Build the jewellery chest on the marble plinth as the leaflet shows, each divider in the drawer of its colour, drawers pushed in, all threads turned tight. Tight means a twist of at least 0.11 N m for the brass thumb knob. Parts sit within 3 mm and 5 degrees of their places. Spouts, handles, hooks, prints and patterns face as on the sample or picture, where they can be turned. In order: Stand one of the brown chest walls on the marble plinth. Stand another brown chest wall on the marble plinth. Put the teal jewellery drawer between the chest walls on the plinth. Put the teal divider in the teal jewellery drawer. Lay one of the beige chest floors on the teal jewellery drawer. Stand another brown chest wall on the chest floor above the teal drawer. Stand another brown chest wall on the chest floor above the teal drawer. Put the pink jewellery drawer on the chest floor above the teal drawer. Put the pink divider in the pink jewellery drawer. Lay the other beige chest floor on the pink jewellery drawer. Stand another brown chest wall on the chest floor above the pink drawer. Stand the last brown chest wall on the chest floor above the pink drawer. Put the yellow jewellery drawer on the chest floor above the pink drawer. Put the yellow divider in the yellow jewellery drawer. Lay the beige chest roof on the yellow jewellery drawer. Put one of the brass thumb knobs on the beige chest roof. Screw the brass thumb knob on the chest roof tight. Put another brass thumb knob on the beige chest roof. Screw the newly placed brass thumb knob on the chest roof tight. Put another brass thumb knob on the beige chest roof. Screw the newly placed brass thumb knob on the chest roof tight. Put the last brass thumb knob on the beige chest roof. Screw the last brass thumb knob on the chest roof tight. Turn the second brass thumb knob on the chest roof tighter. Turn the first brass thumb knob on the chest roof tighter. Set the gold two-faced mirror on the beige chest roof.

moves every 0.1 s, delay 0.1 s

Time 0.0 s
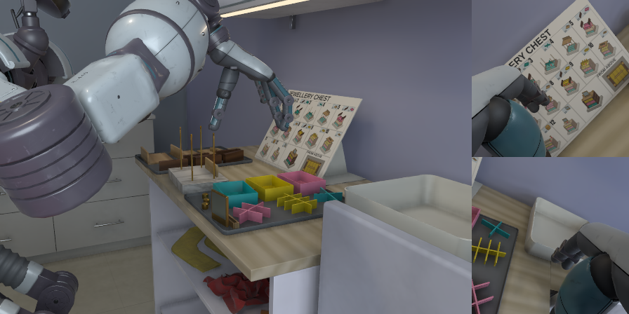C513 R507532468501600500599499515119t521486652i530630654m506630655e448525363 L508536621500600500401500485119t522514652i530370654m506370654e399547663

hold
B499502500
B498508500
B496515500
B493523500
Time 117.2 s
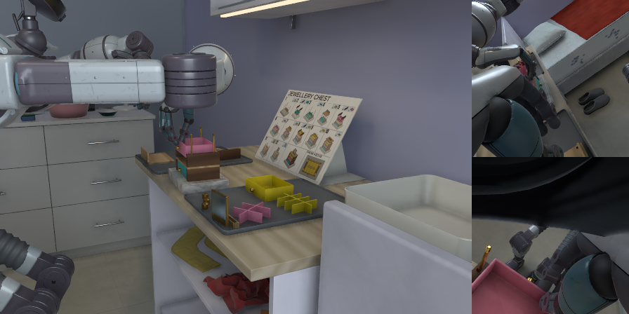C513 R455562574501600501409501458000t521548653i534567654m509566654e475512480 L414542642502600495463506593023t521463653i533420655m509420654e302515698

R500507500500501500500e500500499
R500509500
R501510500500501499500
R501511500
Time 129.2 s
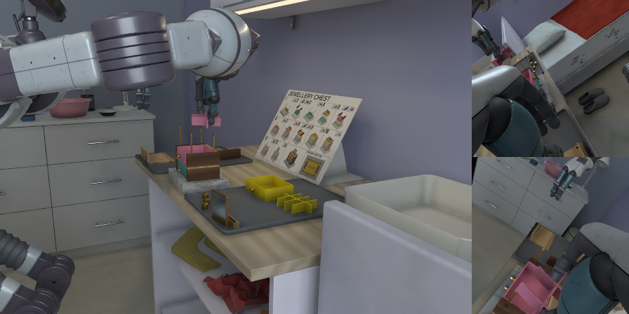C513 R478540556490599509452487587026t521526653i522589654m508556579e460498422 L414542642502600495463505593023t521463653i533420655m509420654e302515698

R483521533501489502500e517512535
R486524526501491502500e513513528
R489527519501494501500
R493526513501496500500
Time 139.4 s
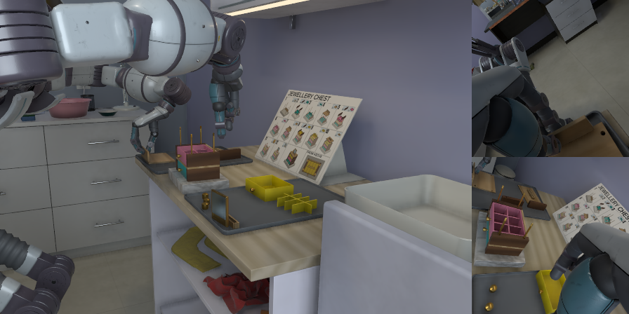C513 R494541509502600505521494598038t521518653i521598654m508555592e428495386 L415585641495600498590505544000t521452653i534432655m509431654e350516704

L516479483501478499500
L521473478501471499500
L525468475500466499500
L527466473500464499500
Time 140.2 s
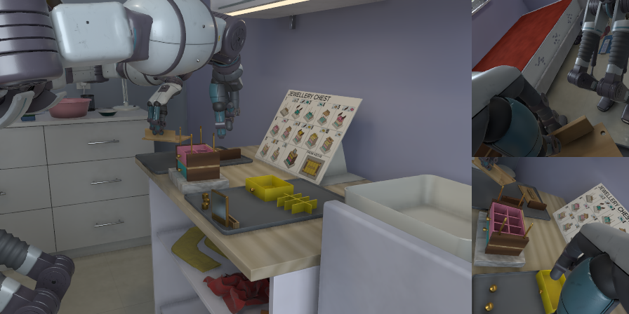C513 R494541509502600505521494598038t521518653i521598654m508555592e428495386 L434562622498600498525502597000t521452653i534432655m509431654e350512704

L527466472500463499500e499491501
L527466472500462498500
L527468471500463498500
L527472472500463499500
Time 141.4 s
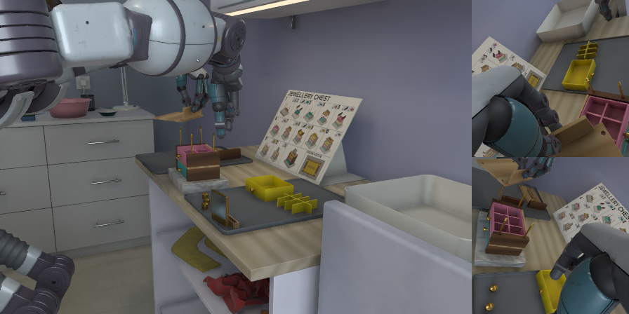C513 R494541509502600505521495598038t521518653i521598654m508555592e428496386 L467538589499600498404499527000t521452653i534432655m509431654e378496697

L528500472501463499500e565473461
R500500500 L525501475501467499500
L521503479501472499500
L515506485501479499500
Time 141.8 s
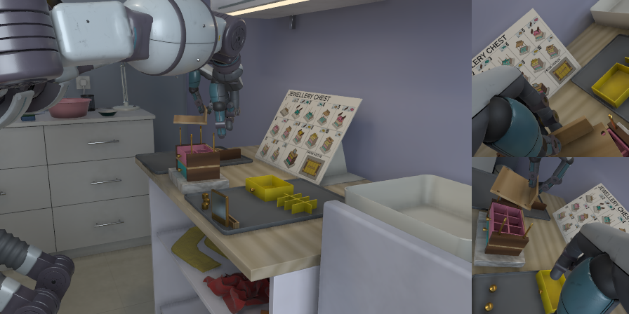C513 R494541509502600505521495598038t521518653i521598654m508555592e428495386 L478539578499600498402499479000t521452653i534432655m509431654e403487683

L511507489501485500500
L506507494501492500500
L502506497
L500504500
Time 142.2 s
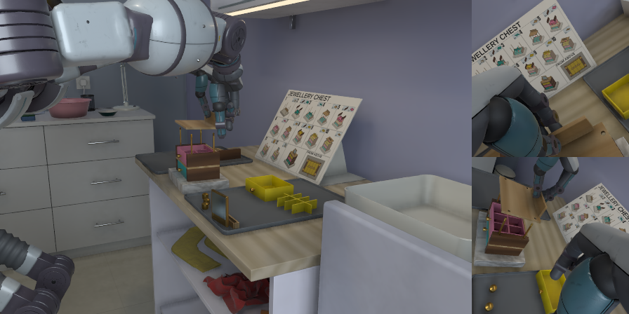C513 R494541509502600505521494598038t521518653i521598654m508555592e428495386 L482542574500600498408499462000t521452653i534432655m509431654e415485673

hold
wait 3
L500501500
L500502500
L500503500e500497498
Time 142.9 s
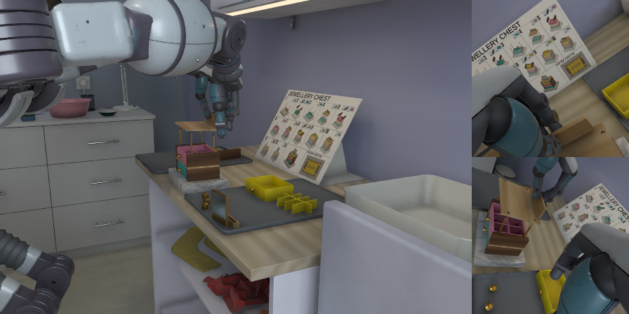C513 R494541509502600505521494598038t521518653i521598654m508555592e428495386 L482542574500600499408499462000t521452653i533432655m509431654e415485673

L500503499
L500504499
L499504499500499499500
L499505500501499498500
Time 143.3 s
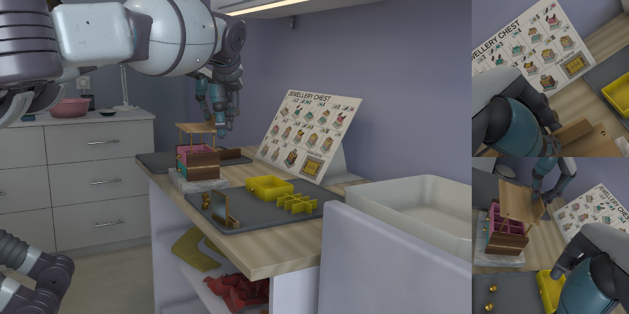C513 R494541509502600505521494598038t521518653i521598654m508555592e428495386 L482544574500600499408500462000t521452653i533432655m509431654e415485673

L499504500501500498500
L499503500501500498500
L499502500
L499502499500500498500
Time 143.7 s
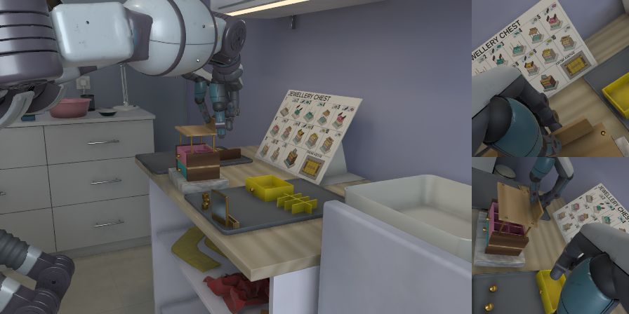C513 R494541509502600505521494598038t521518653i521598654m508555592e428495386 L481546574503600500408502461000t521452653i533432655m509431654e416486673

hold
hold
hold
L500505500
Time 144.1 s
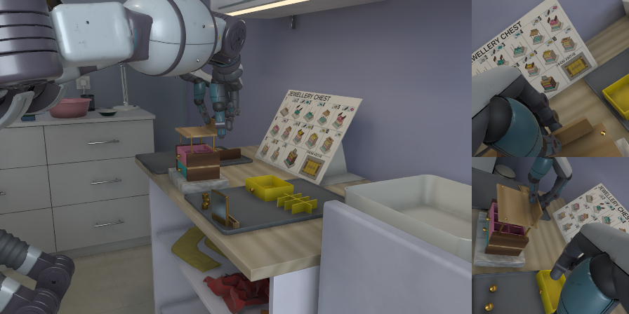C513 R494541509502600505521494598038t521518653i521598654m508555592e428495386 L481546574504600500408504461000t521452653i533432655m509431654e416486673

L500511500
L500517501
L501519501
L500521500e503509500
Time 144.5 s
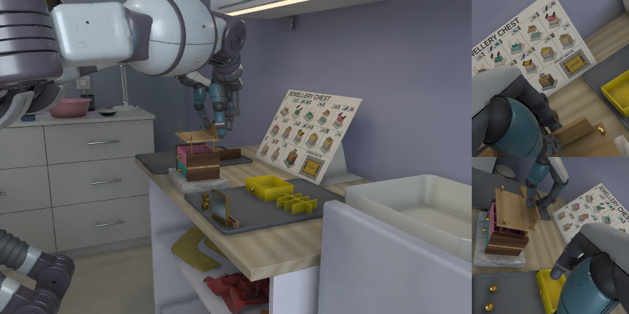C513 R494541509502600505521494598038t521518653i521598654m508555592e428495386 L481551574504600500408504461000t521452653i533432655m509431654e416488673

L500520500e503506498
L500515500e502507500
L500510500e501505501
L500504500500501500500
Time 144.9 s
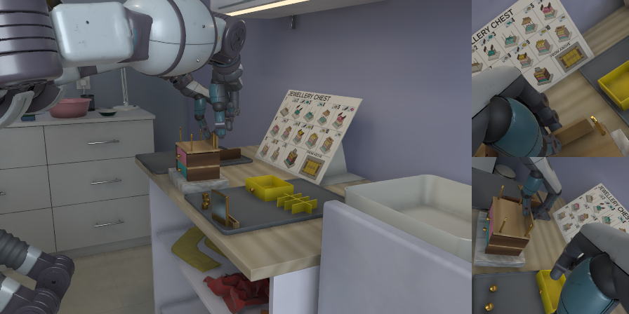C513 R494541509502600505521494598038t521518653i521598654m508555592e428495386 L481558574504600500408504461000t521452653i533432655m509431654e417492673

hold
hold
hold
Lt502483494i498509497m499508496
L500500500t501494498i499503499m500503499
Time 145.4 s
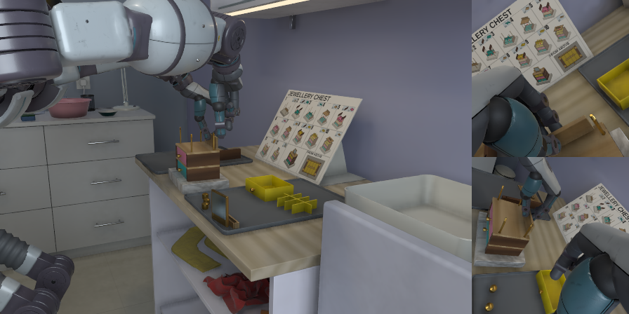C513 R494541509502600505521494598038t521518653i521598654m508555592e428495386 L481559574504600500408504462000t521452653i533432655m509431654e417492673

L500499500t500501500i500499500m500499500
L500498500
L500497500i500499500m500499500
L500495500t500500499i500499500m500499500
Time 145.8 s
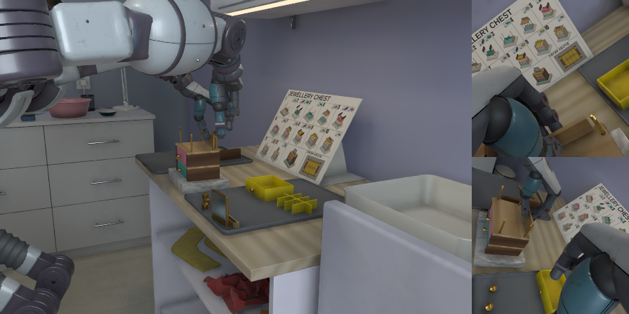C513 R494541509502600505521494598038t521518653i521598654m508555592e428495386 L481558574504600500408504462004t521454653i534430655m509429654e417492673

L500491500t500502500i500497500m500497500
L500487501t500507500i500493500m500493500
L501485508500504500500t500510500i500491499m500490500
L503485517501509500500t500510500i500492499m500491500
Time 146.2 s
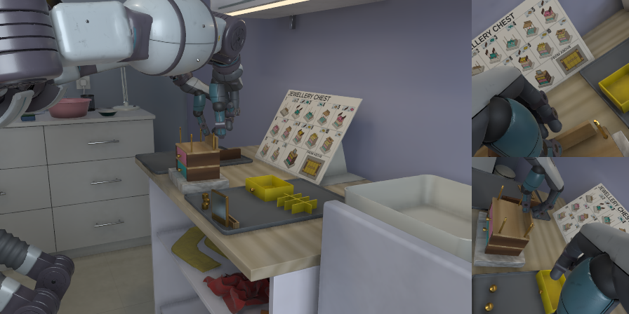C513 R494541509502600505521494598038t521518653i521598654m508555592e428495386 L481554574504600500407504463014t521458653i533425655m509424654e417491673

L504485528500516500500t500506500i500495500m500496500
L505487536500521500500e450506536
L507496546500527500500e438515542
L508506552500531500500e434523540
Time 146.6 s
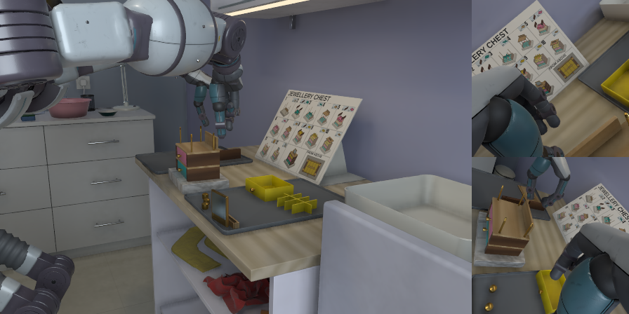C513 R494541509502600505521494598038t521518653i521598654m508555592e428495386 L483549586504600500401504486027t521466653i534418655m509418654e403492684

Re500500500 L508515554499531500500e437521533
Re501502500 L508520552499530500500e446517524
L508524548499529500500e457516517
L508526545499527499500
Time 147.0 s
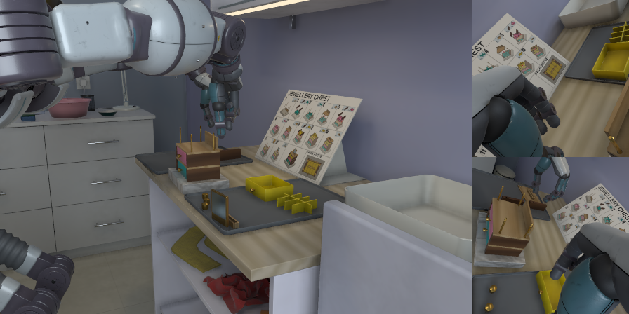C513 R494541509502600505521494598038t521518653i521598654m508555592e428496386 L486555607504600499404504529028t521466653i533418655m509418654e380499697

L507530543499525500500
L507528543499525500500
L506529543499525500500
L507528542499525499500
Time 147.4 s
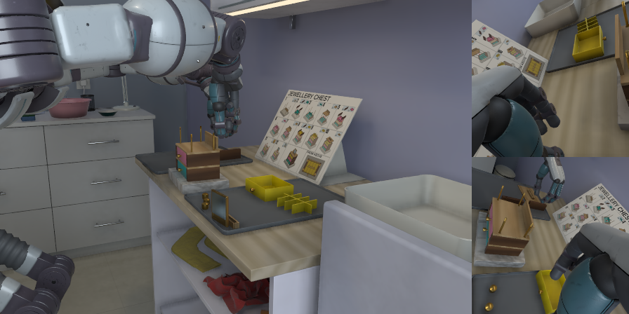C513 R494541509502600505521494598038t521518653i521598654m508555592e428496386 L489566625504600497421505561028t521466653i533418655m509418654e370506700

L507528541500524499500e505512499
L507527539500523499500e512509497
L505522532500520500500
L504517523500515500500
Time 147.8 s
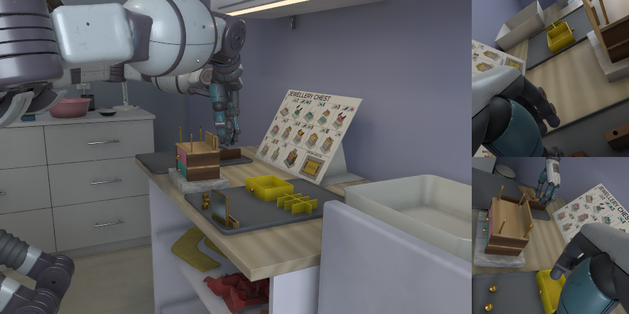C513 R494541509502600505521494598038t521518653i521598654m508555592e428496386 L492578641504600495445506583028t521466653i533418655m509418654e371511700

L503507512501508500500
L500503504501503500500
hold
hold
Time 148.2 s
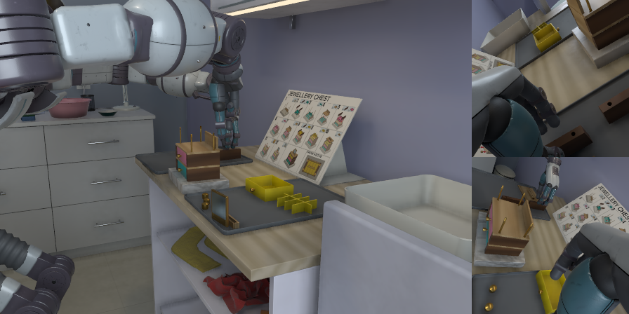C513 R494541509502600505521494598038t521518653i521598654m508555592e428496386 L492581646503600495454506589028t521466653i533418655m509418654e374513699

hold
L501502500
L501505500
L500506500
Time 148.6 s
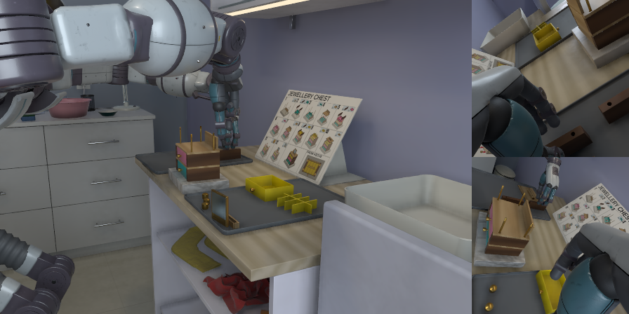C513 R494541509502600505521494598038t521518653i521598654m508555592e428496386 L492581646503600495454506588028t521466653i533418655m509418654e374513699

L500506500
L500506501
L500507500
L500507500
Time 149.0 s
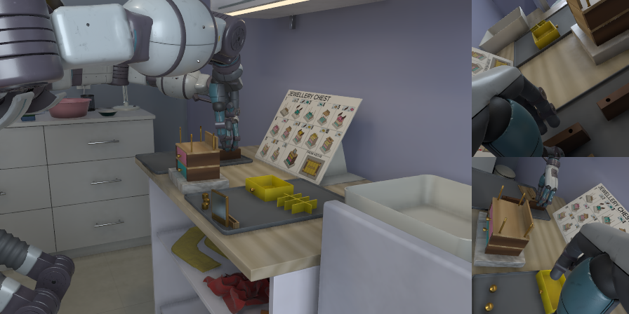C513 R494541509502600505521494598038t521518653i521598654m508555592e428496386 L493584646503600495454506588028t521466653i533418655m509418654e374514699

L500506500501501500500
L500505500
L500505500
hold
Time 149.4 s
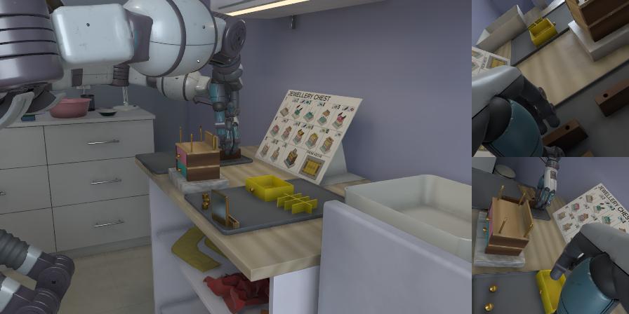C513 R494541509502600505521494598038t521518653i521598654m508555592e428496386 L492586646503600496455505589028t521466653i533418655m509418654e375515699

hold
hold
Lt500497500i500503500m500502500
Lt500495500i500505500m500504500
Lt500495500i500505500m500504500
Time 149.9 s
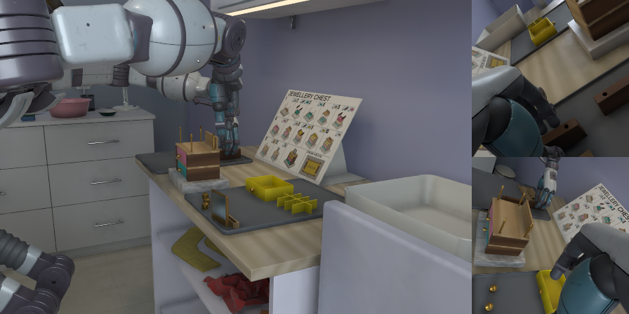C513 R494541509502600505521494598038t521518653i521598654m508555592e428496386 L492587646503600496454505589025t521465653i534420655m509419654e375515699

Lt500496500i500506500m500504500
Lt500496500i500506500m500504500
Lt500496500i500506500m500504500
Lt500496500m500504500
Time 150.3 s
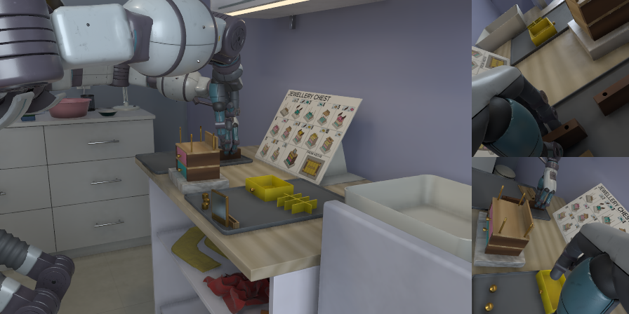C513 R494541509502600505521494598038t521518653i521598654m508555592e428496386 L492587646503600496454505589013t521459653i534427655m509424654e375515699

Lt500501500i500500499m500504500
Lm500505500
Lt501492498i499506499m500502499
Lt502482495i499510498m499504497
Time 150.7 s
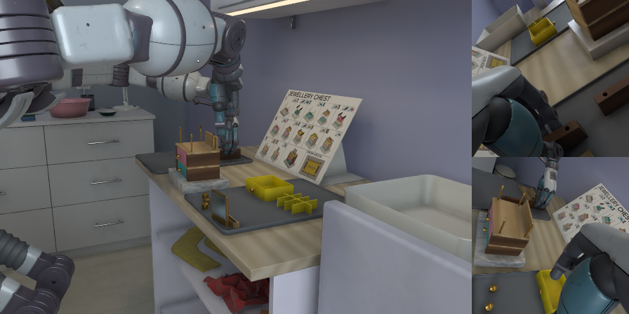C513 R494541509502600505521494598038t521518653i521598654m508555592e428496386 L493587646503600496454505589011t521460653i534428655m509428655e375515699

Lt503475491i498513496m499508495
Lt503475491i497513495m499509495
Lm499510496
Lt503477492
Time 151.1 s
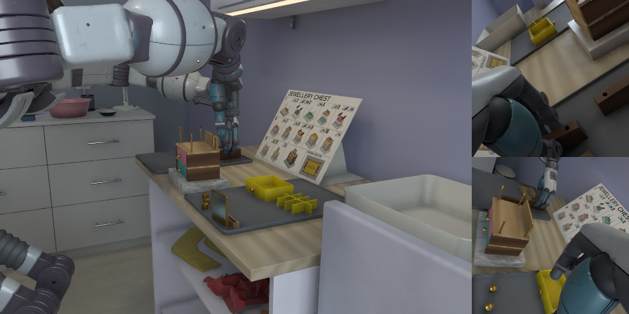C513 R494541509502600505521494598038t521518653i521598654m508555592e428496386 L492587646503600496454505589008t521457653i533429655m509428654e375515699

Li498513495
hold
L500498499
L498492496
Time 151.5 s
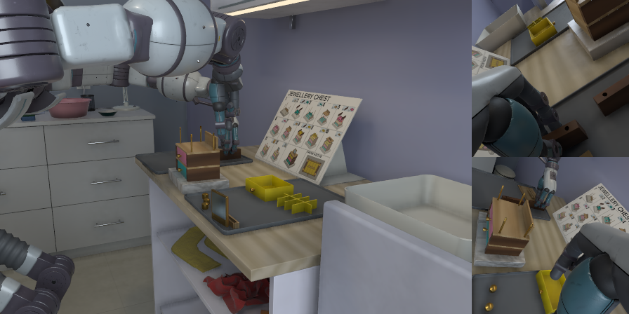C513 R494541509502600505521494598038t521518653i521598654m508555592e428496386 L492587646503600496454505589008t521457653i534429655m508428654e375515699

L496485492
L493477486e496490501
L490470480
L487463474500501500500
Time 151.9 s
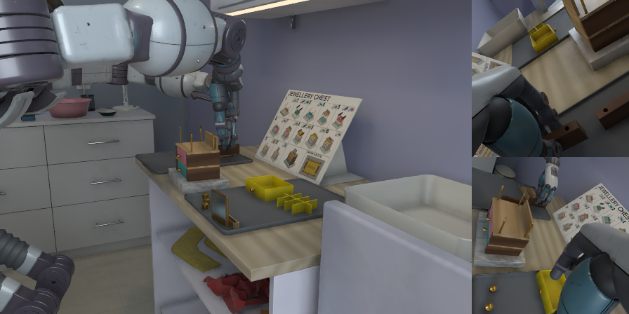C513 R494541509502600505521494598038t521518653i521598654m508555592e428496386 L491580642503600496454505589008t521457653i534429655m508428654e374514699

L484460469
L481455463499502501500e496486501
L479452459e498484500
L477453455499502500500e498485500
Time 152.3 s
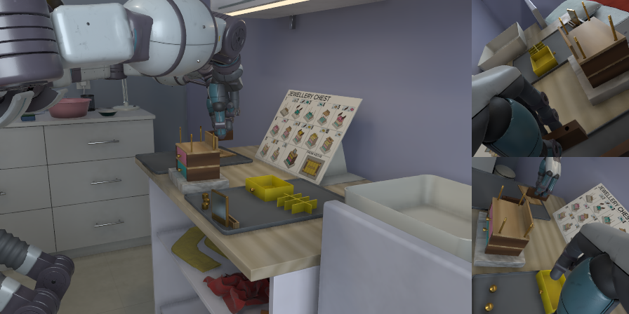C513 R494541509502600505521494598038t521518653i521598654m508555592e428496386 L484563628503600496456505590008t521457653i534429655m508428654e371509700

L477457453e502487499
L476463452499502500500e505487497
L477470454e508488496
L478478457499502501500e507488497
